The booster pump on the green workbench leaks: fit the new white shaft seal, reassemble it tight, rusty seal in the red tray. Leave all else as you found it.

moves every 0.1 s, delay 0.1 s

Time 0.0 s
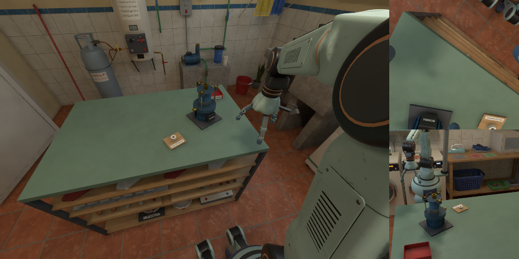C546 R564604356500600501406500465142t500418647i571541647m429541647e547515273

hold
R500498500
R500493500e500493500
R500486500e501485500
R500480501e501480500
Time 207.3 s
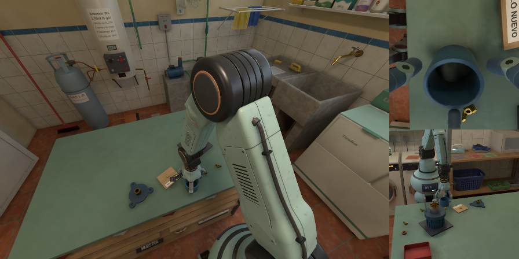C546 R497678330500600500502500600085t500449647i544525646m456525646e514533305

hold
R500500500
hold
Rt500505499i495498500m504497500
hold
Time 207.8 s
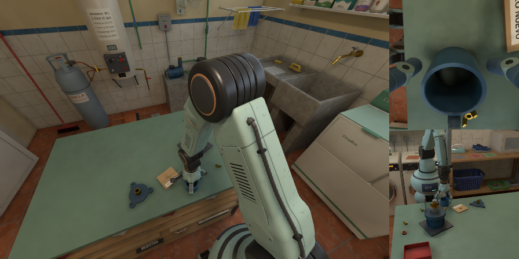C546 R497680330500600500502500600085t500449647i544525646m456525646e513535306

Rt500505500i495498500m504497500
Rt500505500i496497500m504498500
Rt500505500i496497500m504498500
Rt500505500i496497500m504498500
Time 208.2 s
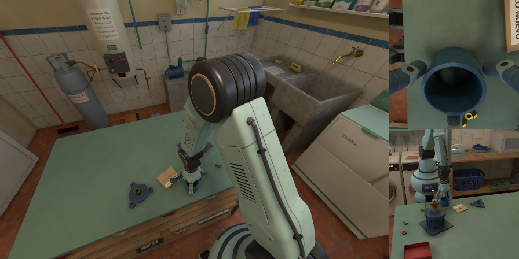C546 R497680330500600500502500600073t500456646i539522646m461522647e513535306

Rt500499500i496498500m504498500
Ri500501500m504498500
Rt500505499i495497499m505497499
Rt500512498i487492497m513493497
Rt500518496i479488494m520489494
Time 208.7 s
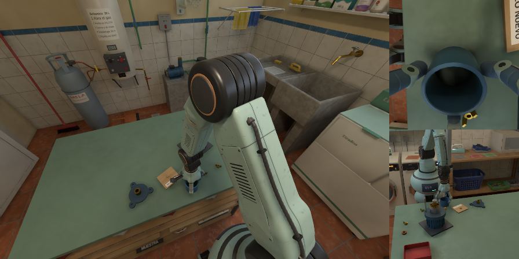C546 R497680330500600500502500600068t500458646i537521646m464520647e513535306

Rt500518496i478487493m521488493
R500498500
R500488500
R500475501
R500461502500499500500
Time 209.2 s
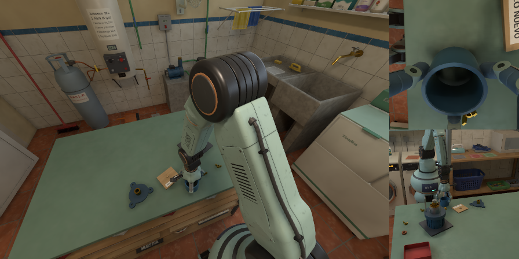C546 R497678330500600500502500600065t500459646i535521646m466520646e514533305

R501449504500497500500
R501442508500495500500
R501442513500493500500
R500443520499490500500
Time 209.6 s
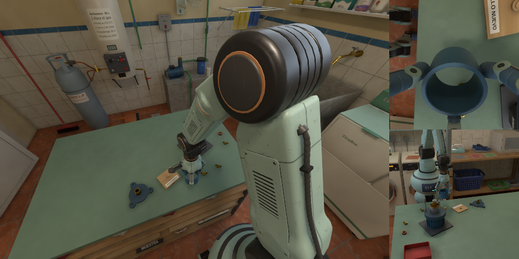C546 R497657333500600501498499600065t500459646i535521646m466520646e524522292

R501444527499487499500
R502450534500483499500
R502454542500478500500
R502463548500475500500
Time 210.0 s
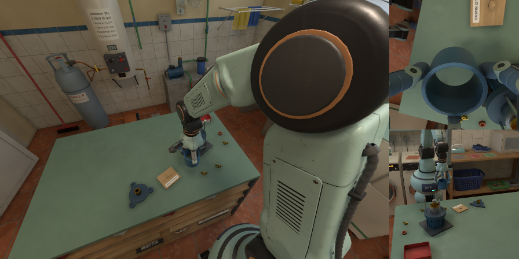C546 R497632344500600500478500597065t500459646i535521646m466520646e531517283

R502470553500473500500
R502477558500471500500
R503484560500469500500
R503490562501468500500
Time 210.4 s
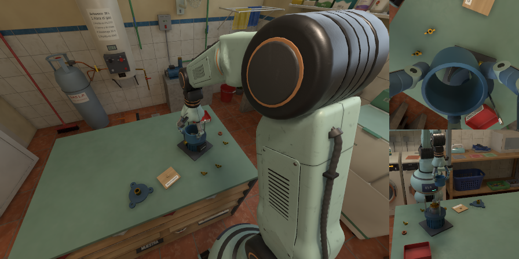C546 R499618366500600499441500581065t500459646i535521646m466520646e530521293

R503495559501469500500
R503501552501473500500
R502506541501478500500
R501510524501487500500
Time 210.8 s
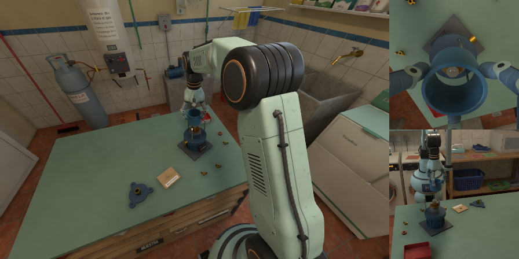C546 R500616391500600499412501547065t500459646i535521646m466520646e527533311

R500512510501495500500
R499508502
R499503499501500500500
hold
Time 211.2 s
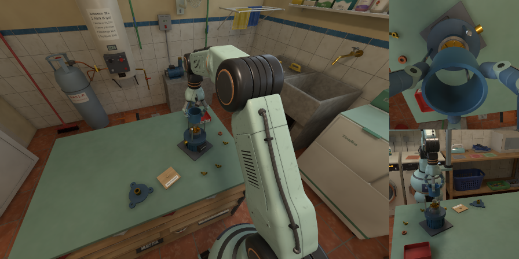C546 R501621398500600499407500536065t500459646i535521646m466520646e526538317

R500499500
R500501500
R502508501
R503518502
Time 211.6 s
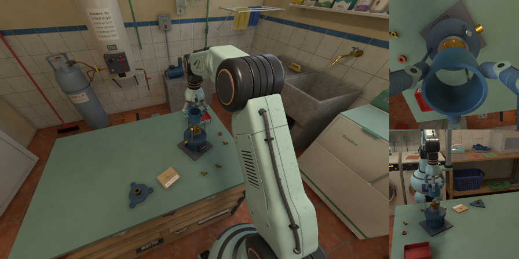C546 R501621398500600500407500536065t500459646i535521646m466520646e526538316

R502529502
R500535501
R500534500i478488493m521489493
R500529500
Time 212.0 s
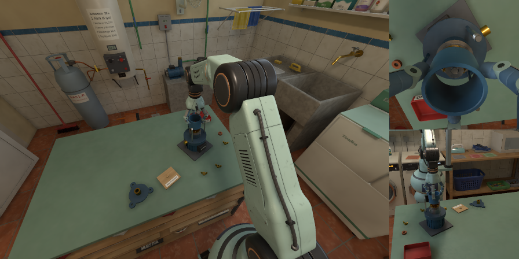C546 R501635398500600500407500536065t500459646i535521646m466520646e526541319

R500522499
R500515500
R500507500
hold
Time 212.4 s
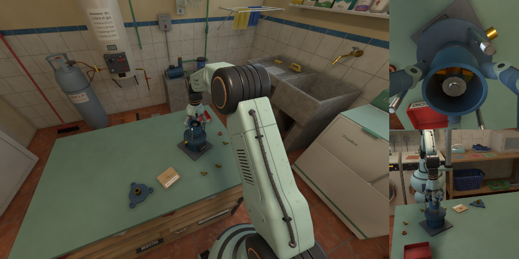C546 R501643398500600500407500536065t500460646i535521646m466520646e525544322

hold
Rt500513497i483490496m516492496
Rt500504499i494497499m506497499
R500500500t500499500i501501500m499500500
R500497500t500497500i503501500m497501500
R500486500t500495500i504502500m496502500
R500473500t500490500i508504500m491505500
R500468499t500492500i506503500m493504500
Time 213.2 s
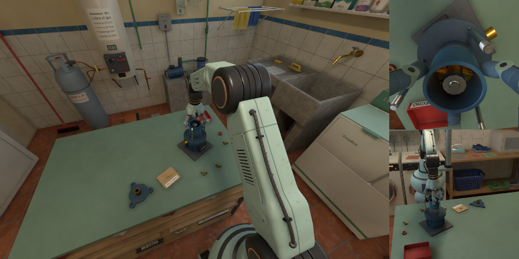C546 R501641398500600500407500536072t500456646i538523646m463522646e525544321

R499469498t500496500
R492479492i501500500
R483488483
R472494470
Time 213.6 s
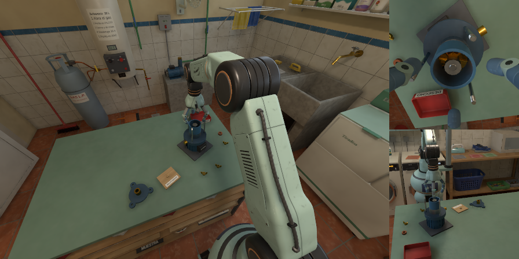C546 R500628397500600500407500536085t500449646i544526646m456525646e525539317

R463496460
R459497456
R459498455
R458499454
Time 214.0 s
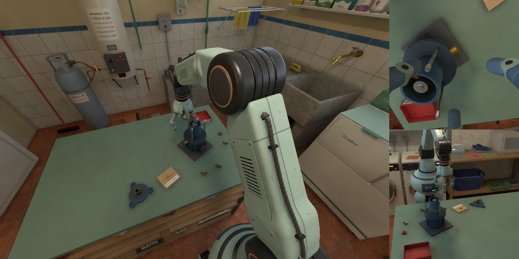C546 R485626381500600501407500536086t500449646i544526647m456526646e521532308

R458500455
R458501455
R459503456
R459507456
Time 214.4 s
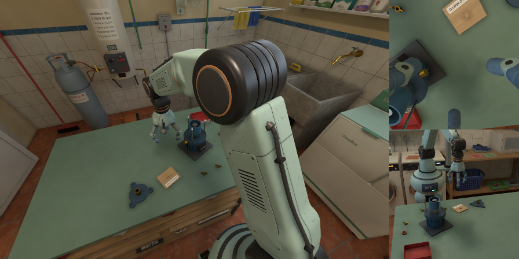C546 R466626361501600501407500536086t500449646i544526647m456526646e515528297

R458511456
R459516457
R462521459
R465529462
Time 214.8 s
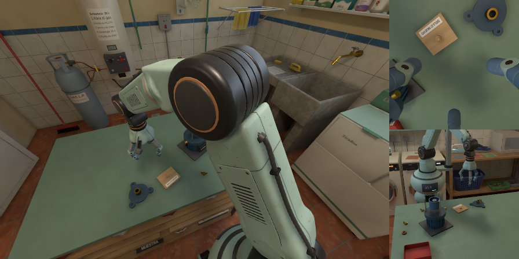C546 R448631342501600500407501536086t500449646i544526647m456526646e507528291

R467537464
R472544471
R477551476
R485555484
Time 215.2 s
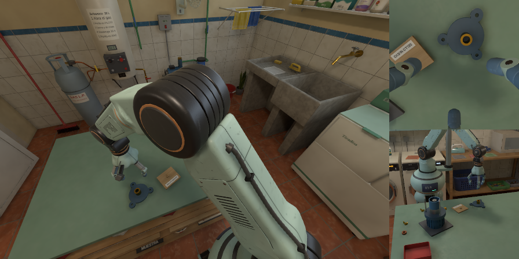C546 R433647326501600500407501536086t500449646i544526647m456526646e495535289

R491555490
R495547495
R498533499
R500517500
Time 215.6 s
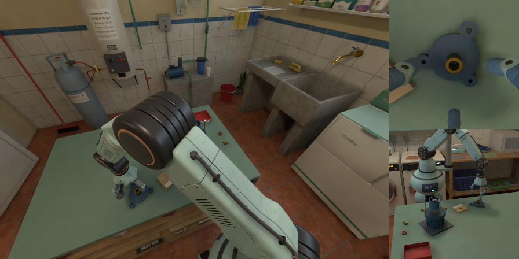C546 R428670321501600500407501536086t500449646i544526647m456526646e484546292

hold
hold
hold
R501506500t500506500i495497500m505497500
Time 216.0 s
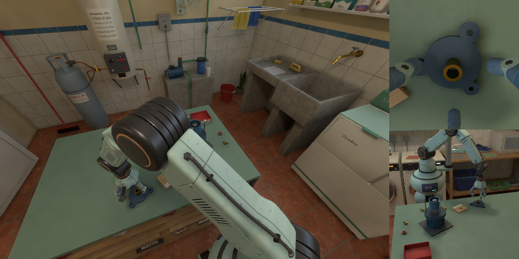C546 R428674321500600500407500536086t500449646i544526647m456526646e482549293

R502512499t500512500i490494500m511494500
R501516499t500512500i490494500m510494500
R500518500t500512500i490494500m510494500
R500517500t500512500i490494500m510494500
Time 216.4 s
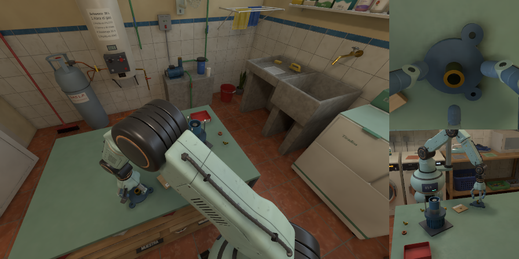C546 R429679320500600500407500536067t500459646i536521647m464521646e481551293

R501514500t500502500i497498500m502498500
R500507500t500507498i490494497m509495497
R500502500t500501500i498499500m501499500
Rt500508499i492495498m509495498
